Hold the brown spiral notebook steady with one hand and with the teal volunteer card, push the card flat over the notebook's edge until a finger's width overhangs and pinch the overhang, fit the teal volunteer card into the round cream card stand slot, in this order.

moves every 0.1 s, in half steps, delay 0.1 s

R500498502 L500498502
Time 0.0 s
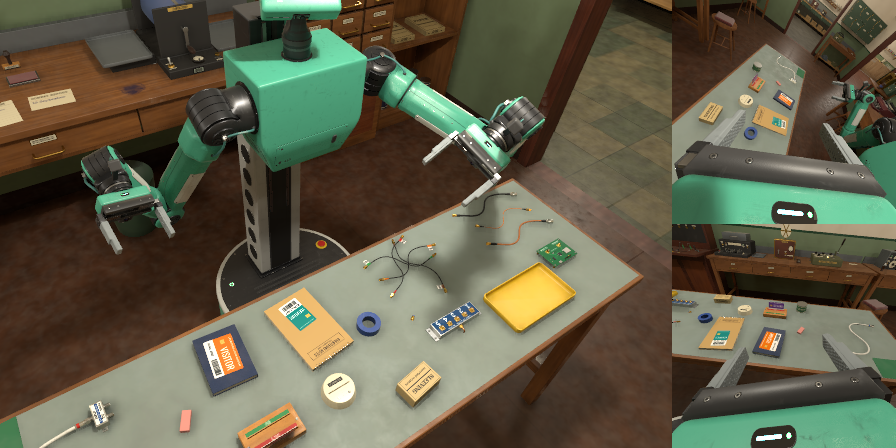C545 R408706436556535425428477435110e386765526 L565666450424543450436466569110e623707542

R500494502 L500494502
R498486502e500488500 L498486502e500488500
R498474502e502474502 L499474504e500474500
R499460504e502462500 L501460504e500462500
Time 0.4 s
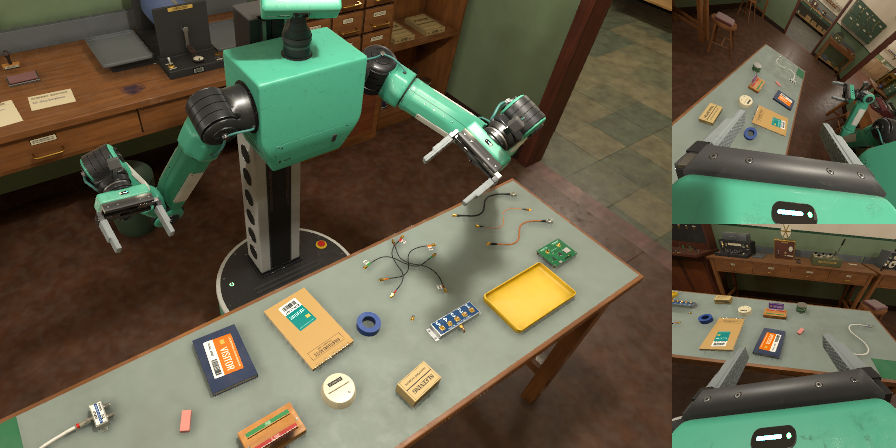C545 R408703436556535425428477435110e385762526 L565663450424543450436466569110e623704542

R501452504e495456495 L501450504e500456498
R500446502e489452491 L498446502e499452494
R500450502e493454495 L498450502e499454496
R500456502e500458500 L500456502e500458500
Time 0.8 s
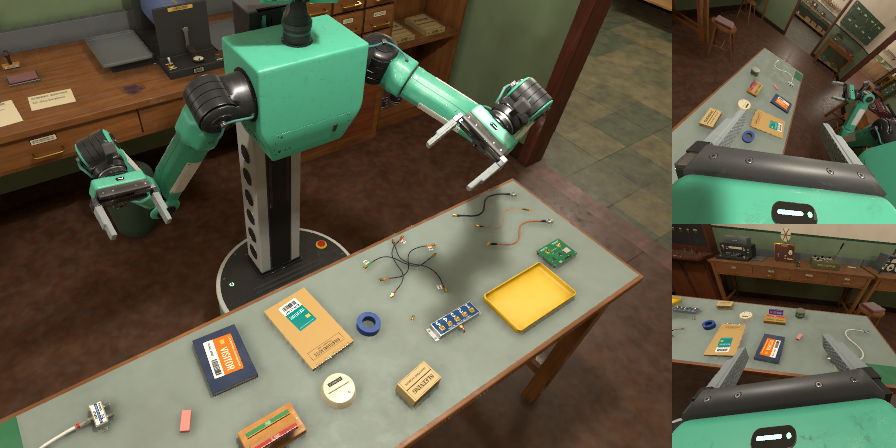C545 R408692436556535425428477435110e384752525 L565652450424543450436466569110e623694541

R500458502e502460500 L501458504e500460500
R500456502e500460498 L501458504e500460500
R498456502e500458498 L500458502e500460500
R499458504e502458500 L500456502e500458500
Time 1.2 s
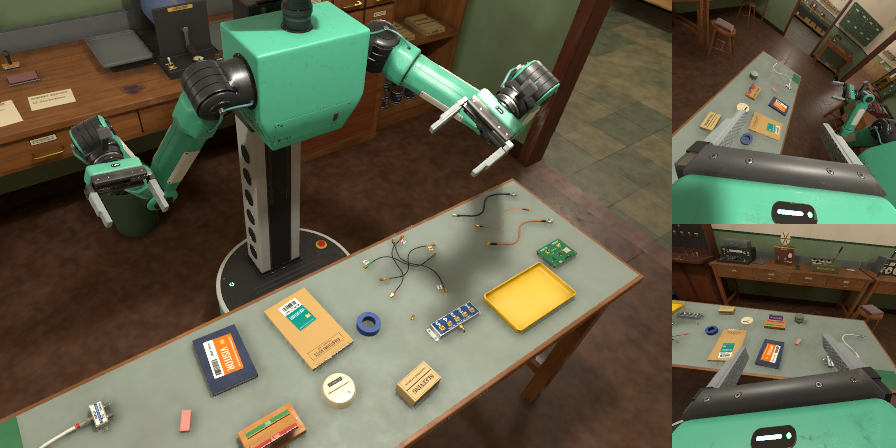C545 R408683436556535425428477435110e384743524 L565644450424543450436466569110e623685541

R501456504e500458500 L500454502e500458498
R500456502e500458500 L501458504e500460498
R500456502e500458498 L498456502e500458500
R500456502e500458498 L498456502e500458500
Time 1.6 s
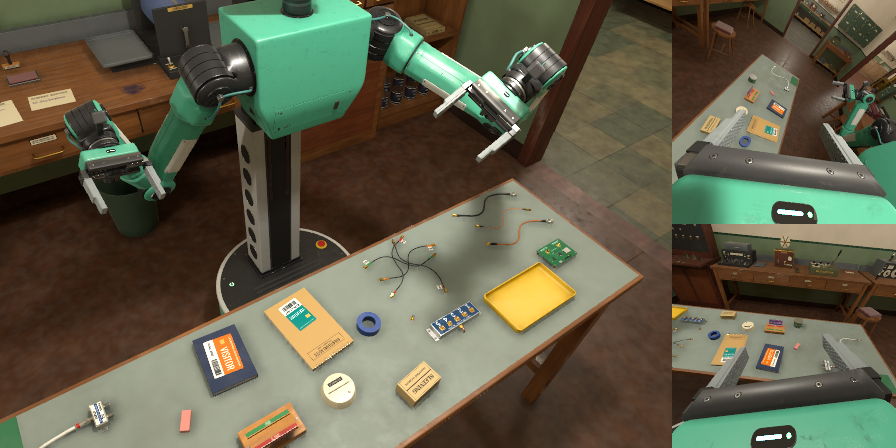C545 R408674436556535425428477435110e384734525 L565634450424543450436466569110e623676541

R498458502e502460500 L501458504e500460500
R498462502e506460503 L501462504e498464502
R501472504e513466508 L500472502e499470504
R501484504e509482507 L498484502
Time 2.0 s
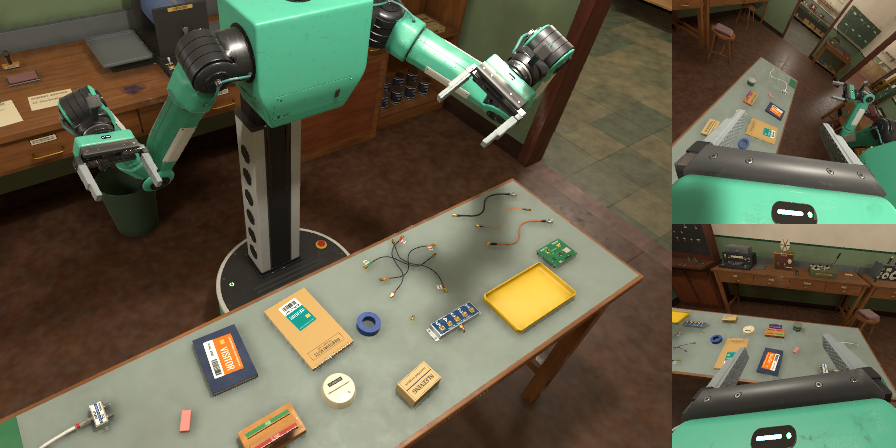C545 R408666436556535425428477435110e386725526 L565627450425543450436466569110e623668542

hold
hold
hold
hold
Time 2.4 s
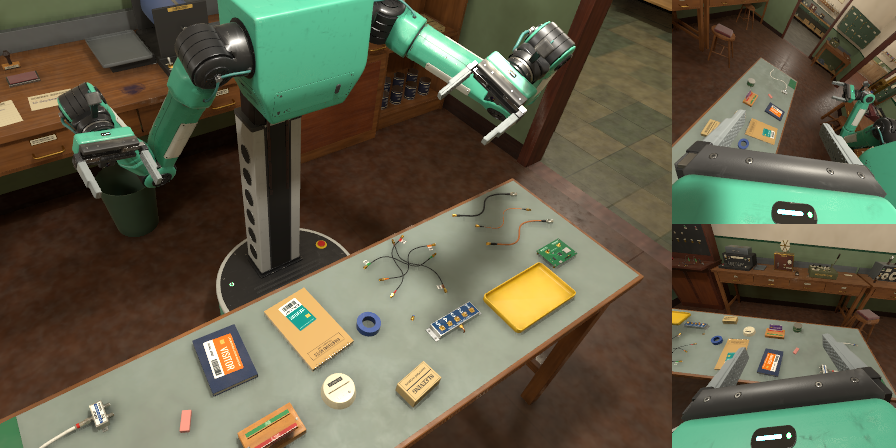C545 R408666436556535425428477435110e386725526 L565626450425543450436466569110e623667542

R500498502498498502460 L499500504500500500460
R510504497490492515460 L494510501500500498460
R519512487482484531460 L489524495499502496460
R529520478470472548460 L480542488499502494460
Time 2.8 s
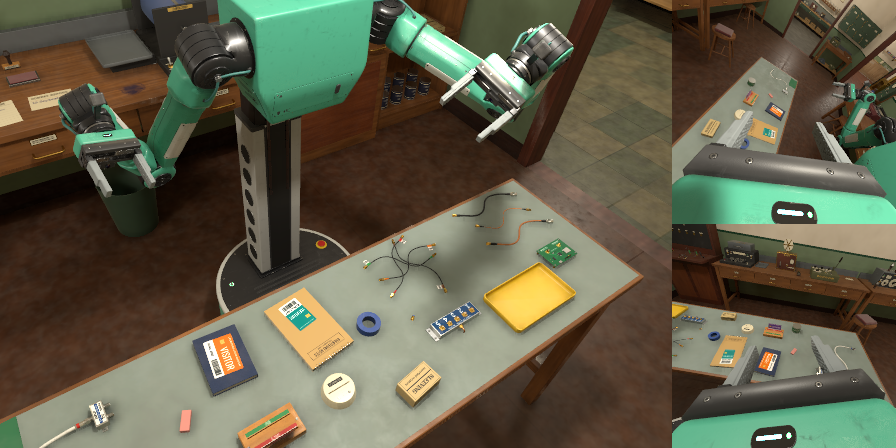C545 R410667434556537426435464433062e386725525 L563629449425544451436467569070e622668542

R537526471462464562460 L476556485501502492460
R541530470458460566477 L472562484501502490460
R541532474456458566500 L472560486501502490460
R544532478456454566500 L472560486501502490474
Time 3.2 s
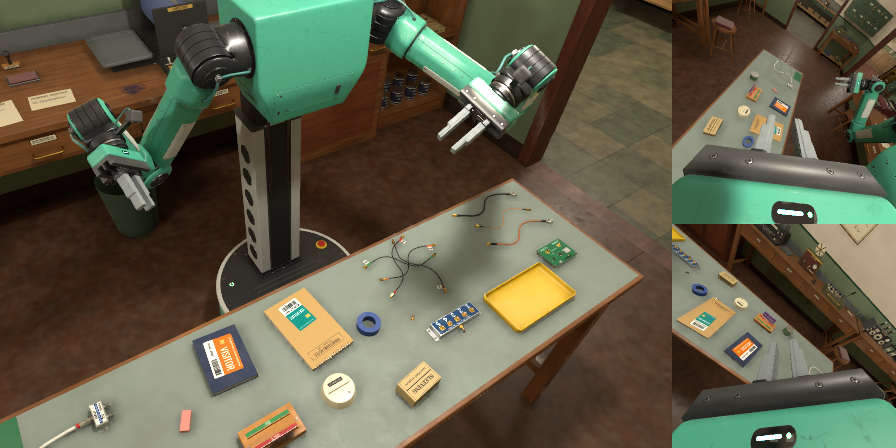C545 R418674427558543431482424438017e382723523 L558642445427549452435471570005e620673541

R546530482456454566500 L474560485501502490500
R544530482456454564500 L474560485501502490500
R544532484456452564500 L474562485501504490500
R545532488456450564500 L474560485501504490500
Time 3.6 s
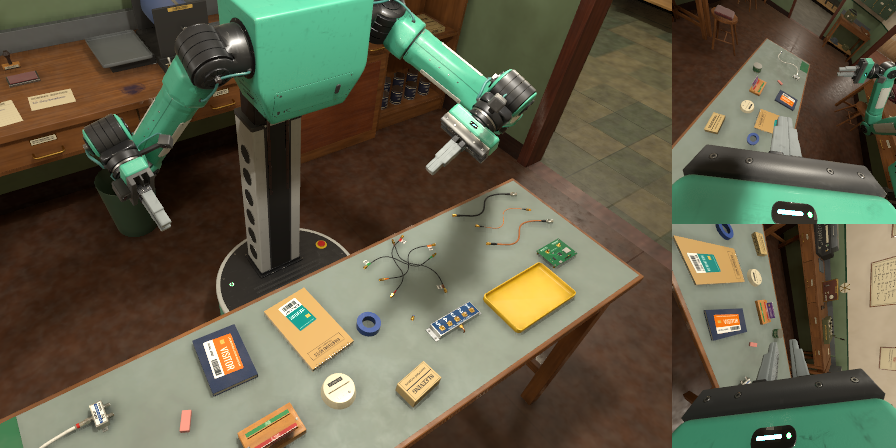C545 R428682422558551436541414469017e376719521 L552656441430555454434476571000e617677539

R545534492456448562500 L474560485501502490500
R546534494455448560500 L474560485501502492500
R544534494455448558500 L474560485501502492500
R544534498455446558500 L474560485499502490500
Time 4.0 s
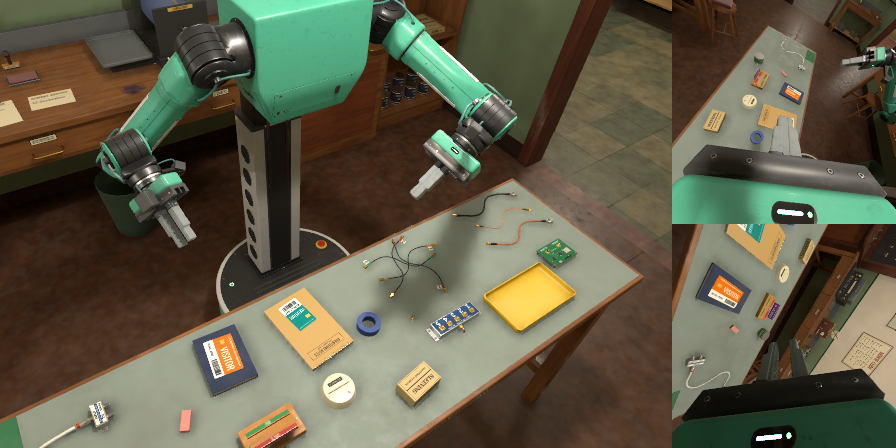C545 R438690420557557441578440518017e367712517 L546669437433560456434480572000e614681537

R544534500457444558500 L474562485501502490500
R543534502459442556500 L474560485501502490500
R543534504457442556500 L474560483501502490500e476522485
R541534509457440554500 L474560485501502490500
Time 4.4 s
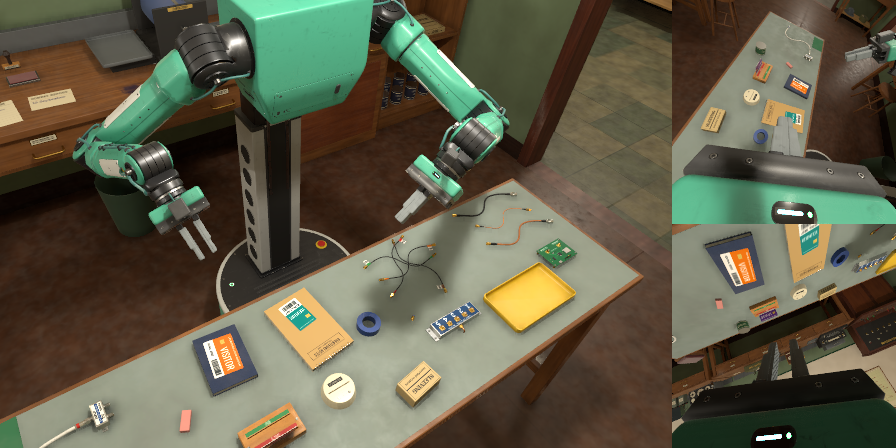C545 R448698420555564446576489564017e357701508 L540683433437565457434484573000e609685535

R540534511459440554500 L474560485501502490500
R540534511459438554500 L476560485499502490500
R540534513458438552500 L476560485499502490500
R539534517458436550500 L474558485501502492500
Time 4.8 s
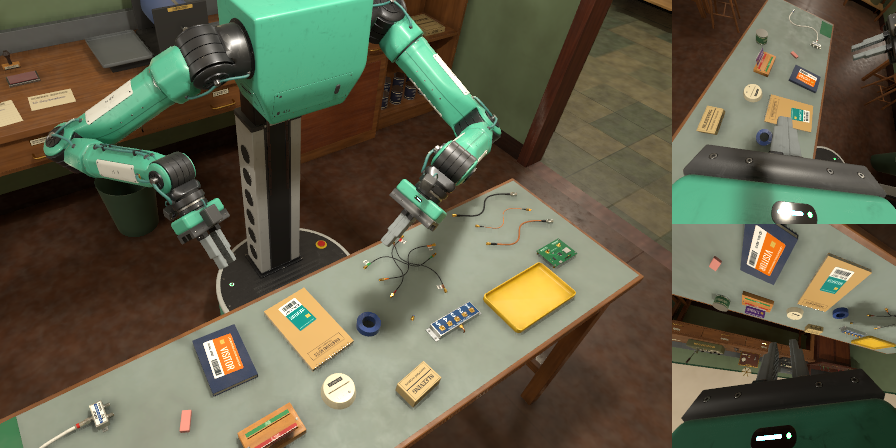C545 R457706421552570450534537587017e350687495 L534696429441569458434489575000e605689532

R537534519460436550500 L476558485501502492500
R535536520460434550500 L474560485501502490500
R533534520460434548500e506422410 L476560485501502490500
R533534524460432548500e519436413 L474560485501502490500
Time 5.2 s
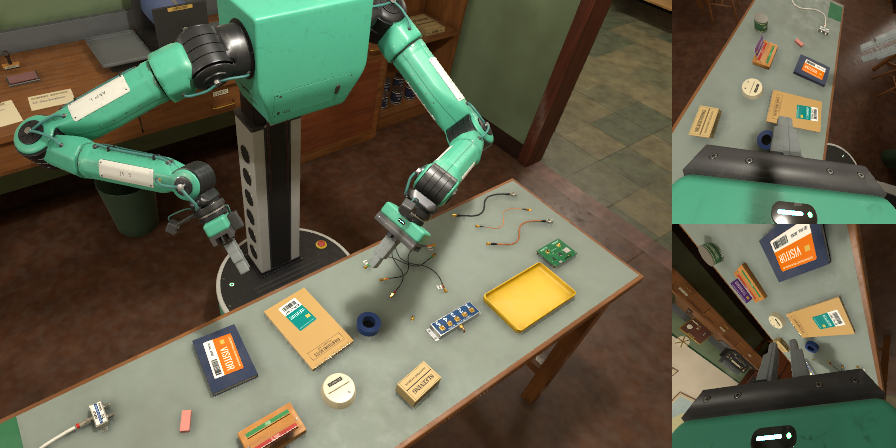C545 R465714425549574453474563573017e349671477 L529710425445574460435493576000e599691529

R532534526462432547500e527470430 L476560485499502490500
R528534527462432547500e532504451 L476560485499502490500
R526534529464432545500e529530472 L476560487501502492500
R526534533464430545500 L476560487501502492500
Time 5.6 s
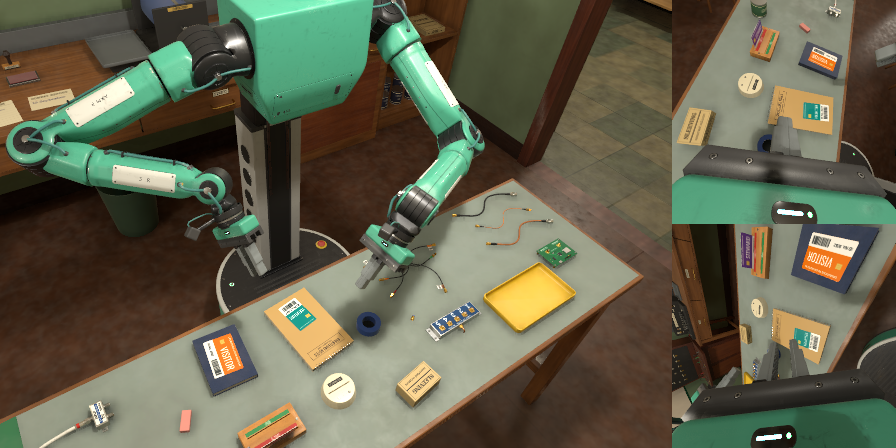C545 R471722430545578455424559527017e355670466 L523723422450577461436497577000e593694525

R526534533464428545500 L478560487
R526532533464428545500 L478560487499502494500
R523534535465428543500 L482562488
R521538536465426543500 L482562488500500498500
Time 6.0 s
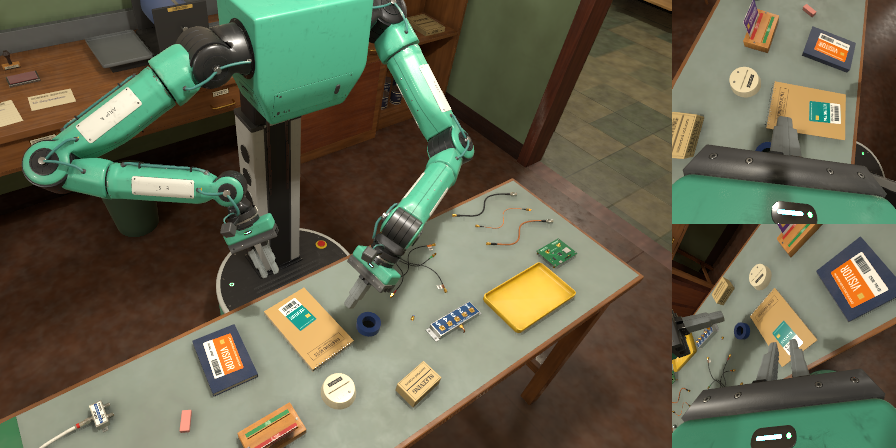C545 R476730436541580457410530468017e361677462 L518737418453579462437500578000e587697523

R522544531467430541500 L483564490500500498500
R522560517476450529500 L487558492
R521576503486472516500 L489550493
R518570496493486507500 L491538495
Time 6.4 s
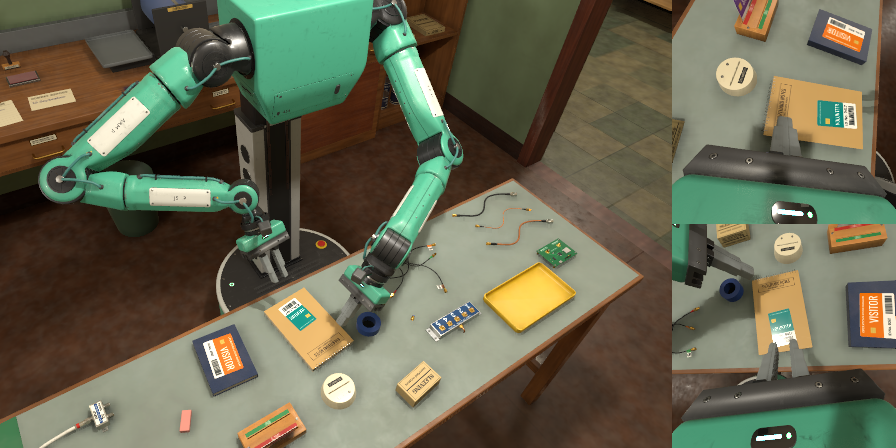C545 R481743440539582458426501433017e367686461 L515750416453580462437500578000e580701521

R511550494 L494526497
R504524497 L496512501
L500504502
R501498504
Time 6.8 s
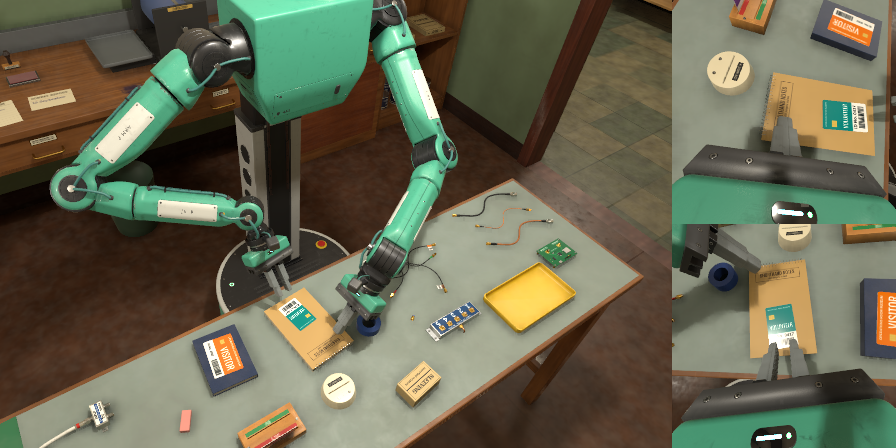C545 R482750439539582458427500431017e369690462 L514754415453580462437500578000e578702521

hold
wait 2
R500496502 L501496504
R501496504 L501494504
R501496504
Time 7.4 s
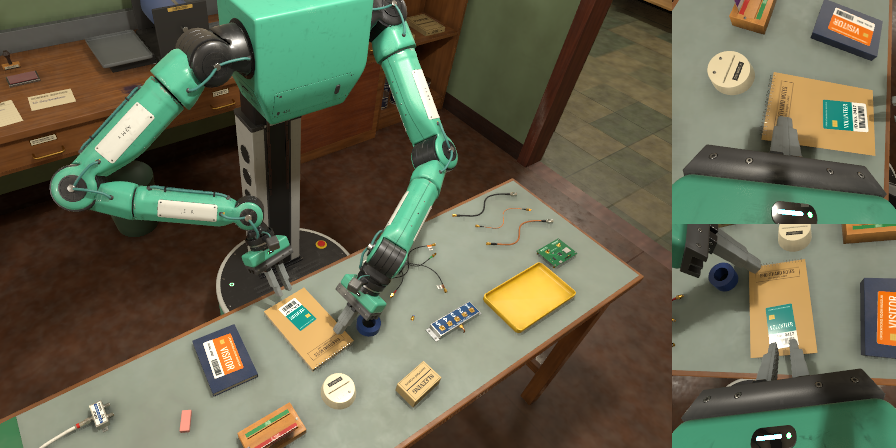C545 R482750439539582458427500432017e369690462 L514754415453580462437500578000e578702521

L501496504
hold
hold
R515502488 L501508504
R529508474 L499518504
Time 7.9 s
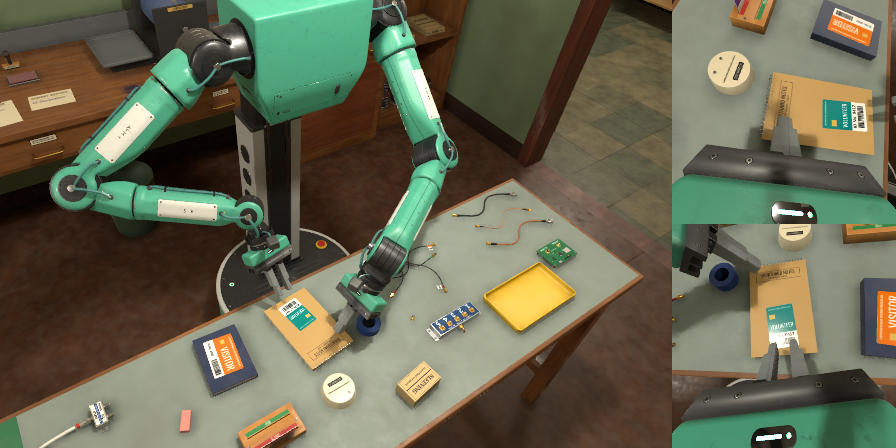C545 R483750438539582458427500432017e370690462 L514754415453580462437500578000e578702521

R547514458 L499522504
R557518446e556540485 L501518504
R563520441500498500500e562540482 L501510504
R557522444e560534482
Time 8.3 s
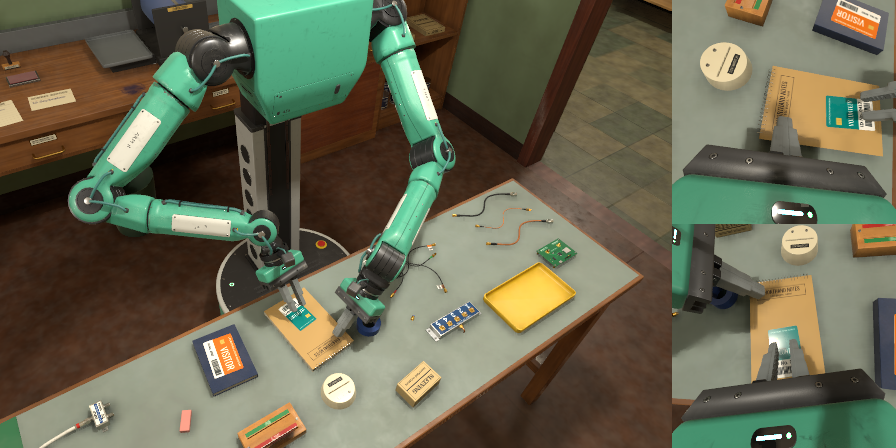C545 R495755426539582458427500431017e381698458 L514759416453580462437500578000e577703522

R539524463 L500498502500498500500
R520524483500500500500 L500496502
R506514497
R502502502
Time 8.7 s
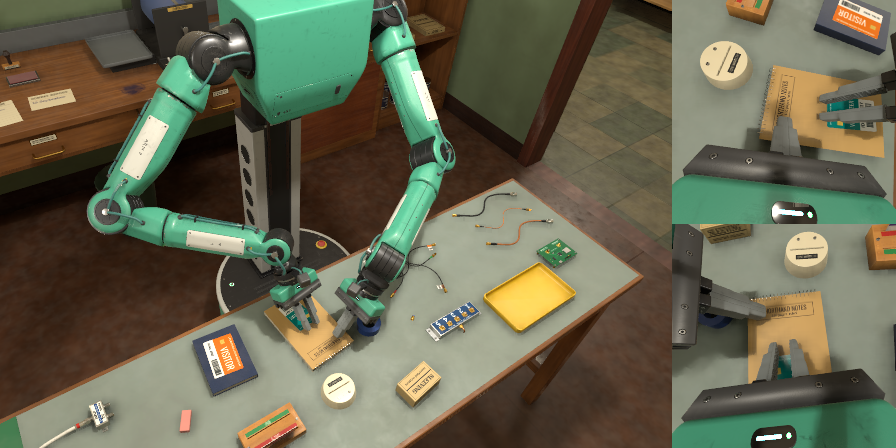C545 R500760421539582459428500431017e387702457 L514759415454580462436500577000e577703522

hold
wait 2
L501506504
L501514504
L500516502
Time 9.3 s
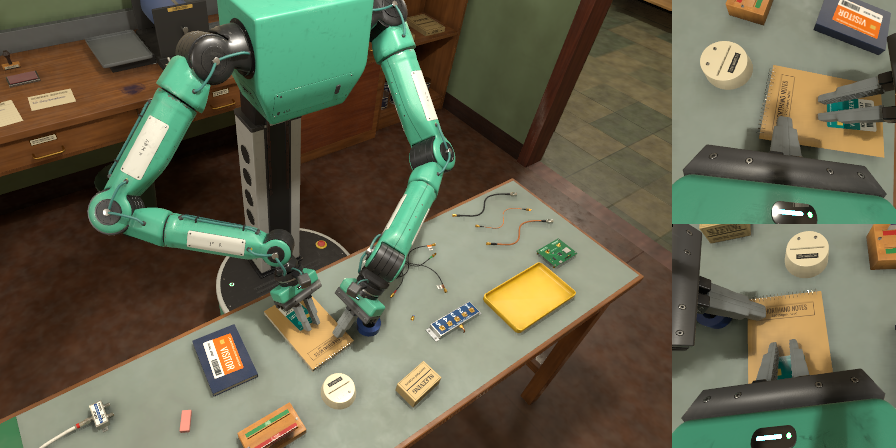C545 R501760421540582459428500431017e388702457 L514760416454580462436500577000e577704522

L500516502
hold
hold
hold
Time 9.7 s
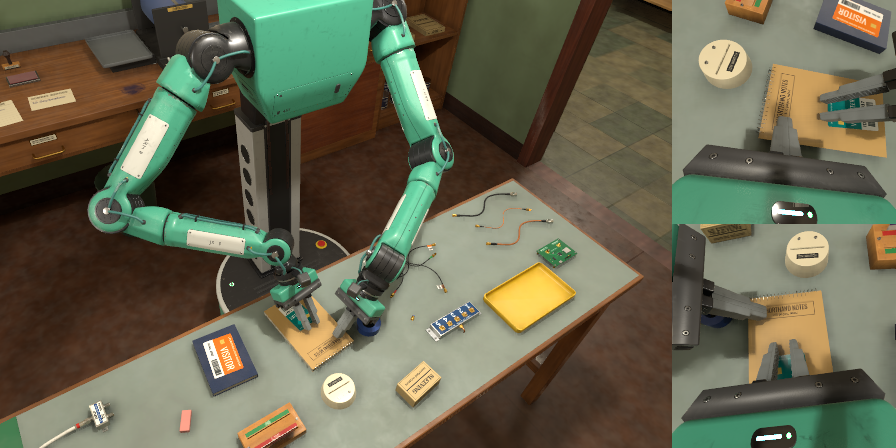C545 R500759421540582459428500431017e388702457 L514760416453579461437500577000e576704522

hold
R500500500
R500506500
R500510500 L500514502
R500508500
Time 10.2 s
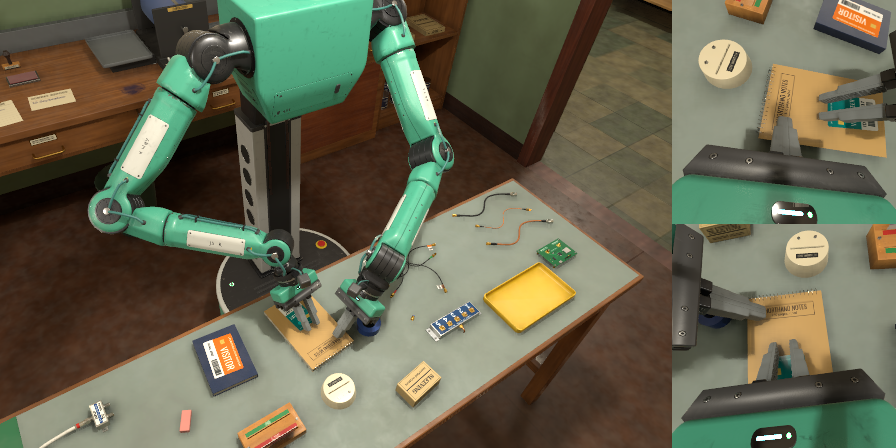C545 R500760421540582459428500431017e388702457 L514760416453579461437500577000e576704522

hold
R497504504
R493504509
R488502514500504502500
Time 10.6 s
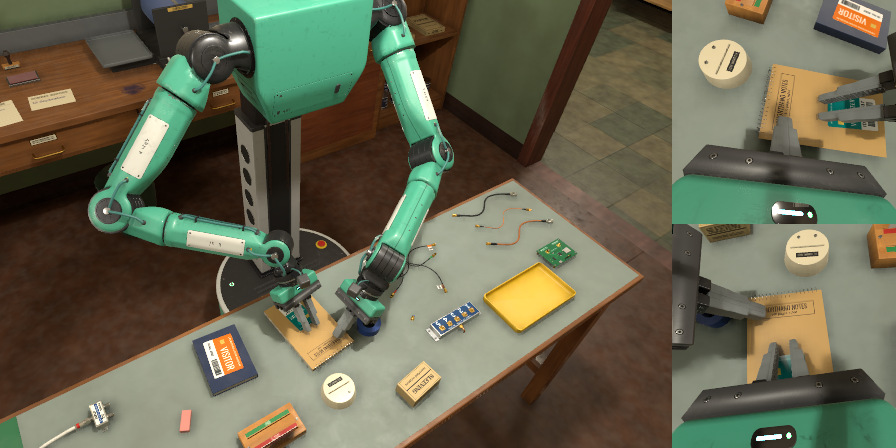C545 R500760421540581458428500431017e387702457 L514760416453579461437500577000e576704522

R484502518500508502500 L500512502
R481502523502510500500
R479502525502508500500
R479502525500506502500
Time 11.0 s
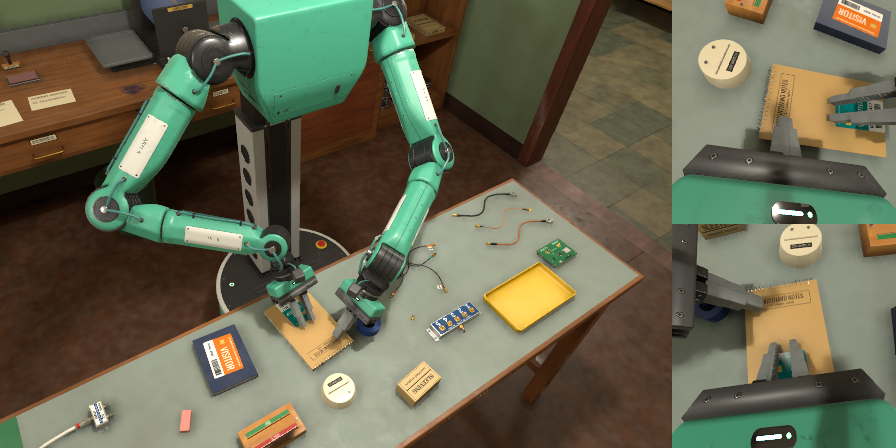C545 R496760425538582456424500435017e384702460 L514760416453579462437500577000e576704522

R479502525
R488502516
R495502507
hold
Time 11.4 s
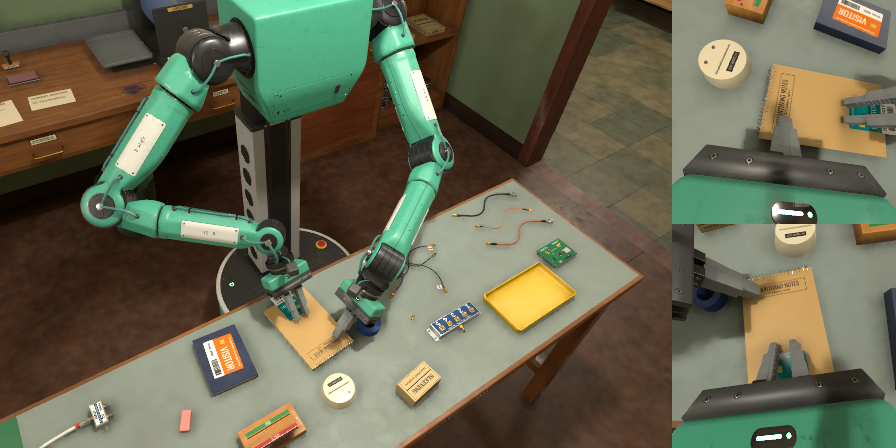C545 R494760428537582455423500436017e382702461 L514760416453579462437500577000e576704522

L500514502
R500496502502502498500 L500512502
R500476500508516485500 L500502502
R500452500514530468500 L498492502
R494446517520544451500 L487482508
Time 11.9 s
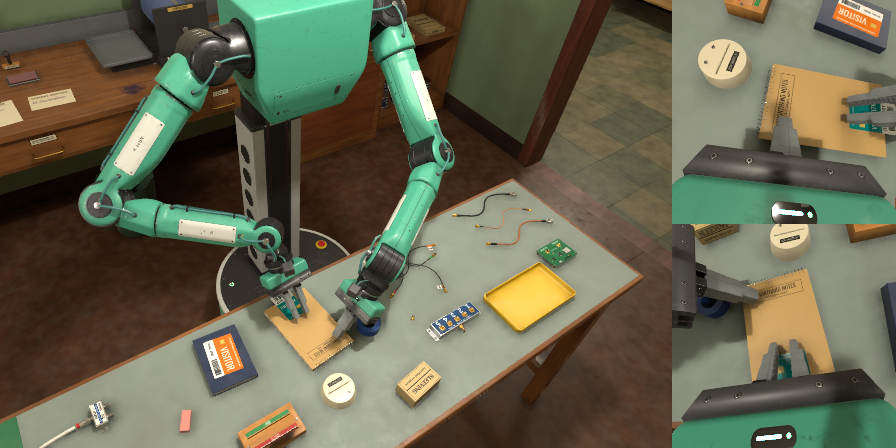C545 R494756428541580456417513446017e379701463 L514759415453580462436500577000e577703522

R489454536522554439525e450516579 L472474516
R482462547524560434500e450530611 L449482527
R476466548525560432540e457538637 L430494533500502498500
R470472546527560432500e467542664 L420500537
